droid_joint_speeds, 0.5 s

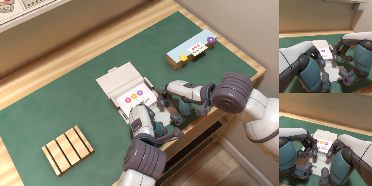R joints 11 17 -13 122 16 -70 33, 563 -110 845, 7 37 -93, 100 -9 4, 21, tips 24 29 133, 25 87 135, 8 54 93. L joints 35 33 -55 115 14 -51 76, 564 -64 838, 4 -57 -82, -100 3 -6, 11, tips 24 -36 133, 26 -79 135, 8 -55 92. Torso joints 537. Base. Camera 301 190 1579, 44 -31 -84, -61 -79 -2

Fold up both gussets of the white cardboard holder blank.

[0.06, 0.07, -0.03, 0.04, -0.15, -0.19, -0.03, 0.77, 0.000, -0.013, 0.002, -0.003, 0.013, 0.002, 0.000, 0.000, 0.000, 0.00, 0.00, 0.00, 0.00, 0.00, 0.00, 0.00, 0.95, 0.000, 0.000, 0.000, 0.000, 0.000, 0.001, 0.003, 0.000, 0.000, 0.000, 0.000, 0.000, 0.000]
